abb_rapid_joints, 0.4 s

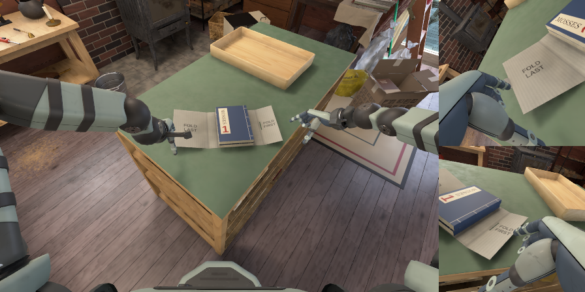R joints 115 50 28 81 -3 -29 -38, 578 -270 925, -13 53 -84, 97 25 0, 61, tips 13 -11 103, 13 89 104, 5 37 63, -8 34 56. L joints 125 25 39 113 41 21 3, 535 151 927, 3 -13 -99, -98 -19 -1, 60, tips 13 10 103, 13 -88 104, 5 -37 63, -9 -33 55. Torso joints 735. Base. Head 0 54. Camera 129 1 1458, 58 0 -81, 0 -100 0
T_ROB_R: MoveAbsJ [115.4,50.0,27.7,81.4,-3.4,-28.6,-38.5], vmax, fine, tool0;
T_ROB_R: g_MoveTo 61.1;
T_ROB_R: Set_thumb [13.0,-10.8,103.2];
T_ROB_R: Set_index [12.9,89.1,103.8];
T_ROB_R: Set_middle [5.1,36.7,62.7];
T_ROB_R: Set_ring [-8.4,33.8,55.8];
T_ROB_L: MoveAbsJ [124.8,25.1,39.3,113.2,41.4,21.3,3.2], vmax, fine, tool0;
T_ROB_L: g_MoveTo 60.4;
T_ROB_L: Set_thumb [12.9,10.4,103.3];
T_ROB_L: Set_index [13.3,-88.5,104.1];
T_ROB_L: Set_middle [5.0,-36.9,62.6];
T_ROB_L: Set_ring [-8.6,-33.4,55.5];
Set_torso [734.5];
Set_base [0.0,0.0,0.0];
Set_head [0.1,54.1];

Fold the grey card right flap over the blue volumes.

T_ROB_R: MoveAbsJ [113.6,49.4,28.3,80.0,-4.2,-28.7,-38.3], vmax, fine, tool0;
T_ROB_R: g_MoveTo 60.9;
T_ROB_R: Set_thumb [13.3,-10.5,103.3];
T_ROB_R: Set_index [13.0,89.3,103.8];
T_ROB_R: Set_middle [4.9,37.1,63.4];
T_ROB_R: Set_ring [-8.4,33.9,55.8];
T_ROB_L: MoveAbsJ [123.6,22.5,40.8,112.5,41.2,21.6,5.4], vmax, fine, tool0;
T_ROB_L: g_MoveTo 60.6;
T_ROB_L: Set_thumb [13.3,10.2,103.6];
T_ROB_L: Set_index [13.5,-89.3,103.6];
T_ROB_L: Set_middle [5.1,-37.0,63.4];
T_ROB_L: Set_ring [-8.6,-33.4,56.3];
